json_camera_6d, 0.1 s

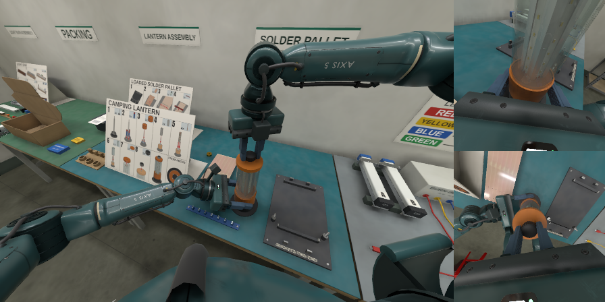R 61 9 395, -1 76 65, 98 -13 17, 29. L 66 151 515, 94 20 26, 7 65 -76, 70. Base. Camera 1279, 0 -77 -64
{"right": {"position": [0.061, 0.009, 0.395], "rotation": [-0.210, -0.633, 0.745, 0.978, -0.129, 0.166], "gripper": 0.029}, "left": {"position": [0.066, 0.151, 0.515], "rotation": [0.321, -0.734, -0.598, 0.070, 0.648, -0.758], "gripper": 0.070}, "base": [0.000, 0.000, 0.000]}

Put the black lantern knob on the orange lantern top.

{"right": {"position": [0.060, 0.012, 0.396], "rotation": [0.298, -0.611, 0.733, 0.954, 0.198, -0.223], "gripper": 0.024}, "left": {"position": [0.066, 0.150, 0.516], "rotation": [0.321, -0.735, -0.597, 0.072, 0.648, -0.758], "gripper": 0.060}, "base": [0.000, 0.000, 0.000]}
